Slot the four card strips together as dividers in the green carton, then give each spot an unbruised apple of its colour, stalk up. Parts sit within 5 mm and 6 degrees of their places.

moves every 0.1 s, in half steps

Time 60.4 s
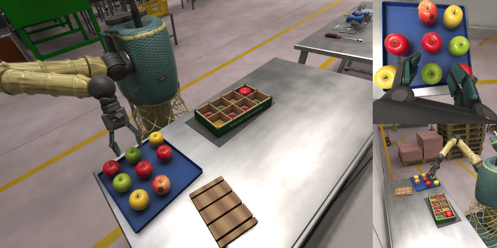C542 R426625363518589459408500461072e299558409

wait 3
R502498501
hold
R501498503
hold
hold
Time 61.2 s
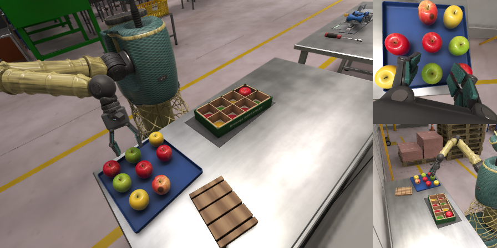C542 R426625364518589459408500461072e299558409

hold
R499514502
R497530501
R497534501
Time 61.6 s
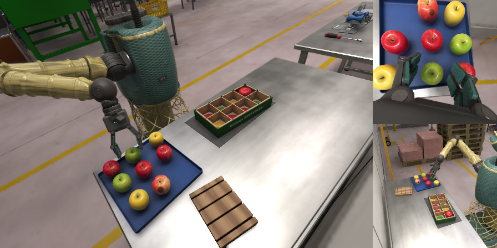C542 R426629364518589459408500461072e299559409

R499530502e501516492
R501518503
hold
hold
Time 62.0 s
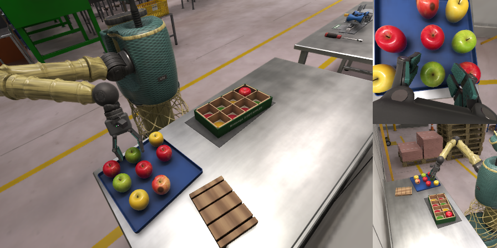C542 R426632364518589459408500461072e299561408

R500498500500500500483
R500500500
hold
hold
